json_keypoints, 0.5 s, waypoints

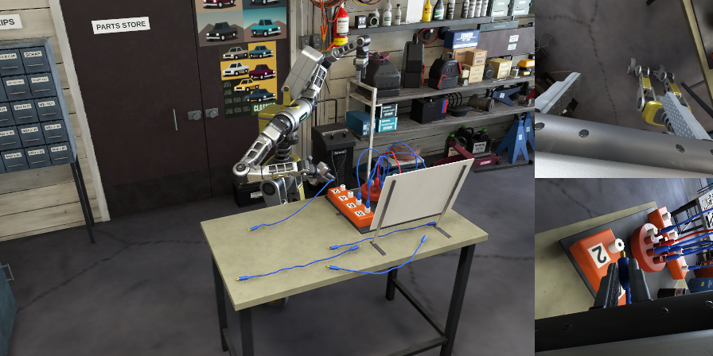R 342 -223 157, 43 72 -55, 58 25 78, 14. L 325 360 520, 0 0 -100, 0 -100 0, 110. Base. Camera 904 -2089 1151, -39 80 -45, 91 42 -4
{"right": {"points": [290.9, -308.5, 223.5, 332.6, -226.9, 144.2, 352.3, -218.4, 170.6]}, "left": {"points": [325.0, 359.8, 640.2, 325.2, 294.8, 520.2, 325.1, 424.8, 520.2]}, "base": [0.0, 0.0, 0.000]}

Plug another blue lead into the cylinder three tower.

{"right": {"points": [345.4, -282.0, 266.6, 394.5, -213.4, 180.7, 397.7, -200.2, 195.4]}, "left": {"points": [325.3, 359.5, 640.2, 325.4, 294.5, 520.2, 325.3, 424.5, 520.2]}}
